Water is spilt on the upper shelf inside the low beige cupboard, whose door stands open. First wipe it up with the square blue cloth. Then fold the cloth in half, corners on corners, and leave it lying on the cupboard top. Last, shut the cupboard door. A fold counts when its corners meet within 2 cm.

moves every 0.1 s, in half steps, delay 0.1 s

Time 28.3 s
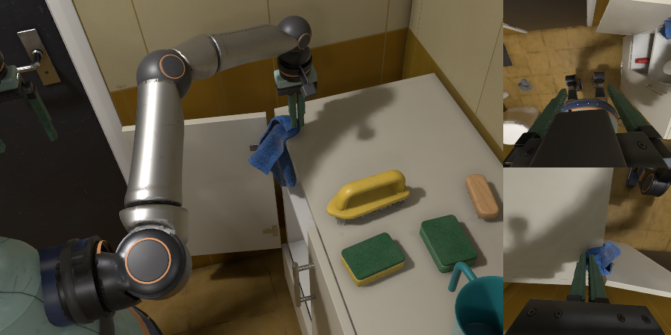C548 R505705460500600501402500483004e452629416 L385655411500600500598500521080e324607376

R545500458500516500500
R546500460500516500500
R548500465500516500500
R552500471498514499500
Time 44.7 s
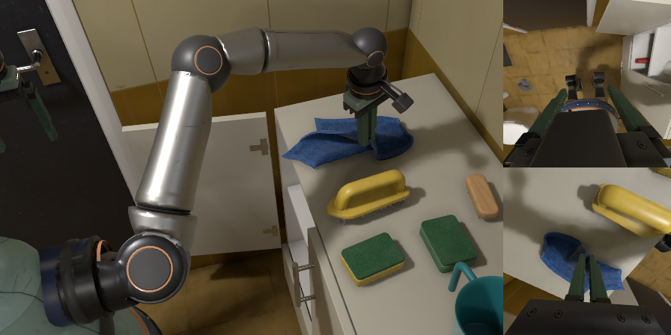C548 R539693434506600505419508442006e471618405 L385655411500600500598500521080e324607376

R558470489497488503500
R561478492501488498500
R565486498504488491500
R568490501509488482500
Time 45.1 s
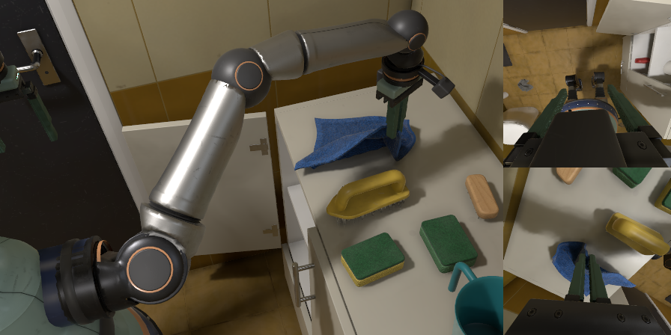C548 R552687432503600503424504435007e485622401 L385655411500600500598500521080e324607376

R569494504513488479500e528502479
R565496504512490481500
R549498502509492484500
R532498502506494490500
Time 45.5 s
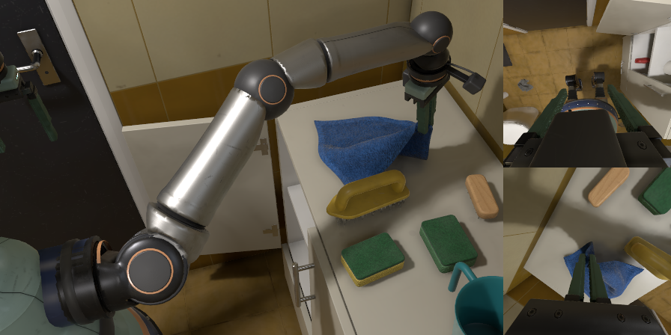C548 R565685432514599510431517430007e492625397 L385655411500600500598500521080e324608376

R514498501504498495500
hold
hold
hold
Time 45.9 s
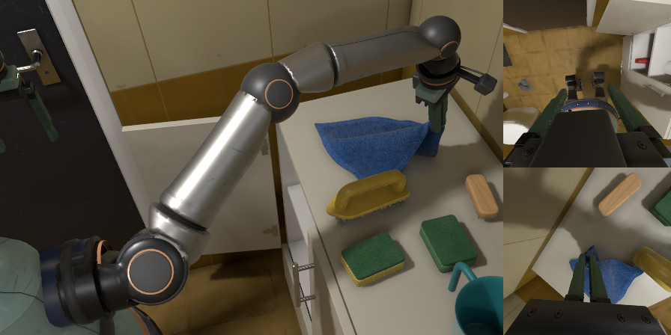C548 R571685433520597514434524429007e494625396 L385655411500600500598500521080e324608376

hold
R501498509501498496500
R503496520505496493500
R506494539506496490500
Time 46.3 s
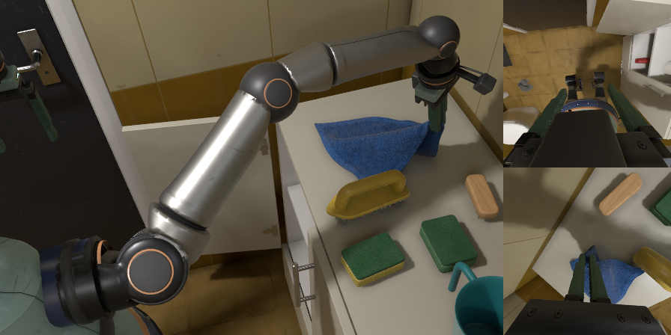C548 R571685433521597515435525428007e493625396 L385655411500600500598500521080e324608376

R509494553510494487500
R510500562513492484500
R508508561513492484500
R503518557510492487500
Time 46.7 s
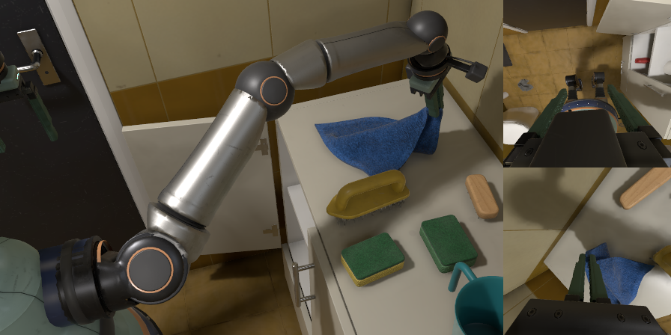C548 R573684444529593523441536428007e491626399 L385655411500600500598500521080e324608376

R499528551506492490500
R497538533504494495500
R495544517501496498500
R494548504497498503500
